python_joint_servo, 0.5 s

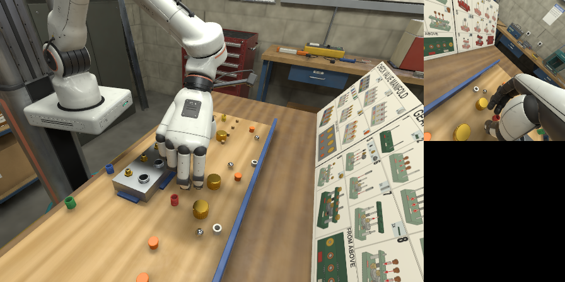R joints 23 29 89 -61 66 74, 617 -358 91, -2 1 -100, -3 -100 -1, 23, tips 22 44 176, 34 89 178, 9 89 178, -14 56 93, -30 54 83. Torso joints 514. Base. Camera 694 -723 454, -10 81 -58, 99 16 6
arm.servo_j([0.393, 0.515, 1.547, -1.056, 1.155, 1.285])
arm.gripper.move(0.023)
arm.move_thumb(0.022, 0.044, 0.176)
arm.move_index(0.034, 0.089, 0.178)
arm.move_middle(0.009, 0.089, 0.178)
arm.move_ring(-0.014, 0.056, 0.093)
arm.move_little(-0.030, 0.054, 0.083)
torso.move(0.514)
base.move(0.000, 0.000, 0.000)

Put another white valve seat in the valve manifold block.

arm.servo_j([0.453, 0.807, 1.077, -1.062, 1.325, 1.127])
arm.gripper.move(0.024)
arm.move_thumb(0.022, 0.043, 0.177)
arm.move_index(0.034, 0.088, 0.178)
arm.move_ring(-0.014, 0.057, 0.094)
arm.move_little(-0.030, 0.055, 0.084)
